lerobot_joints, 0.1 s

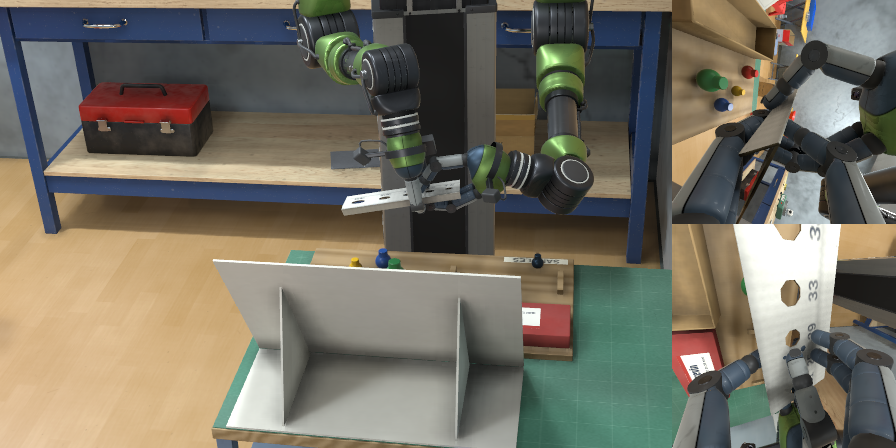R joints -19 2 105 1 -83 -158, 451 -58 167, -30 17 -94, -95 -2 30, 40, tips 0 -20 140, 12 37 146, -12 37 147. L joints -6 4 65 112 -94 70, 444 -53 177, -4 -95 -31, 1 -31 95, 0, tips 0 4 143, 12 -6 147, -12 -12 148. Torso joints 816. Base. Camera 2076 -109 1074, -86 -5 -50, -2 100 -7
{"right_j1.pos": -18.6, "right_j2.pos": 1.9, "right_j3.pos": 105.2, "right_j4.pos": 0.6, "right_j5.pos": -82.8, "right_j6.pos": -157.5, "right_grip.pos": 32, "right_thumb_x.pos": 0.0, "right_thumb_y.pos": -19.9, "right_thumb_z.pos": 140.4, "right_index_x.pos": 11.5, "right_index_y.pos": 37.3, "right_index_z.pos": 146.2, "right_middle_x.pos": -11.5, "right_middle_y.pos": 36.8, "right_middle_z.pos": 146.7, "left_j1.pos": -6.1, "left_j2.pos": 4.5, "left_j3.pos": 64.9, "left_j4.pos": 111.9, "left_j5.pos": -93.6, "left_j6.pos": 70.5, "left_grip.pos": 0, "left_thumb_x.pos": 0.0, "left_thumb_y.pos": 4.3, "left_thumb_z.pos": 142.6, "left_index_x.pos": 11.5, "left_index_y.pos": -5.9, "left_index_z.pos": 146.6, "left_middle_x.pos": -11.5, "left_middle_y.pos": -12.3, "left_middle_z.pos": 148.5, "t1.pos": 815.8, "forward.pos": 0.0, "left.pos": 0.0, "turn_left.pos": 0.0}

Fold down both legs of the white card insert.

{"right_j1.pos": -18.2, "right_j2.pos": 2.6, "right_j3.pos": 104.2, "right_j4.pos": 1.7, "right_j5.pos": -84.0, "right_j6.pos": -157.6, "right_grip.pos": 22, "right_thumb_x.pos": 0.0, "right_thumb_y.pos": -22.9, "right_thumb_z.pos": 142.4, "right_index_x.pos": 11.5, "right_index_y.pos": 27.3, "right_index_z.pos": 145.2, "right_middle_x.pos": -11.5, "right_middle_y.pos": 27.8, "right_middle_z.pos": 144.7, "left_j1.pos": -6.4, "left_j2.pos": 4.3, "left_j3.pos": 65.0, "left_j4.pos": 112.3, "left_j5.pos": -93.5, "left_j6.pos": 70.8, "left_grip.pos": 0, "left_thumb_x.pos": 0.0, "left_thumb_y.pos": -6.0, "left_thumb_z.pos": 137.0, "left_index_x.pos": 11.5, "left_index_y.pos": 3.1, "left_index_z.pos": 142.5, "left_middle_x.pos": -11.5, "left_middle_y.pos": 8.9, "left_middle_z.pos": 138.5, "t1.pos": 815.8, "forward.pos": 0.1, "left.pos": -0.1, "turn_left.pos": 0.0}
